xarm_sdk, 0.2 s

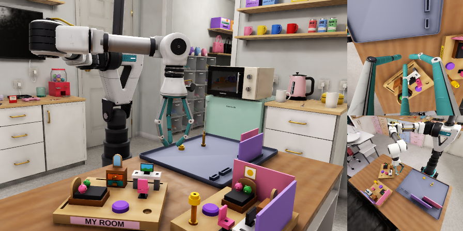R 601 -239 129, 1 -1 -100, 81 -59 1, 26, tips 0 -19 199, 17 10 200, -17 10 200. Base. Camera 1124 -841 374, -64 74 -20, 75 66 3
arm.set_servo_cartesian([601.1, -239.5, 129.4, 179.5, 0.1, 54.0])
arm.set_gripper_position(128)
arm.move_thumb(0.0, -19.2, 199.3)
arm.move_index(17.0, 10.1, 199.7)
arm.move_middle(-17.1, 10.1, 199.7)
base.move(0.0, 0.0, 0.0)

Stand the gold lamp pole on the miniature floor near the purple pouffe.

arm.set_servo_cartesian([576.5, -167.9, 129.0, 180.0, -0.3, 61.0])
arm.set_gripper_position(130)
arm.move_thumb(0.0, -19.2, 199.2)
arm.move_index(17.4, 10.1, 199.4)
arm.move_middle(-17.1, 10.1, 199.4)
base.move(0.0, -0.2, 0.0)
